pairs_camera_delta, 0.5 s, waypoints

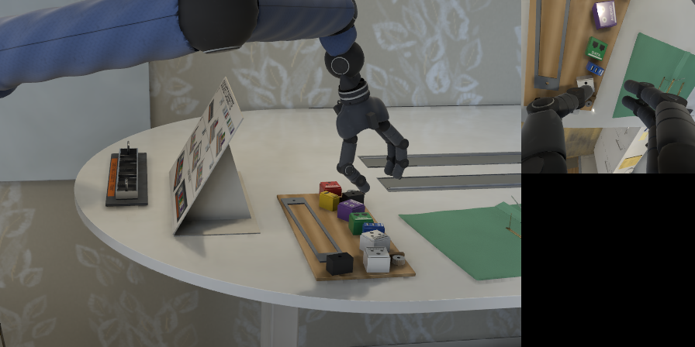R 244 5 1600, 31 86 40, 85 -44 29, 52, tips 0 -38 177, 15 36 178, -15 36 178. Base. Camera 1728, 2 -95 -32

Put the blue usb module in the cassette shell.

position x=+0 y=+33 z=+12 rotation rx=-0.8 ry=+19.9 rz=+23.7 grip=+1 thumb thumb_x=+0 thumb_y=+0 thumb_z=+0 index index_x=+0 index_y=+0 index_z=+0 middle middle_x=+0 middle_y=+0 middle_z=+0 | base forward=+0 left=+0 turn_left=+0.0
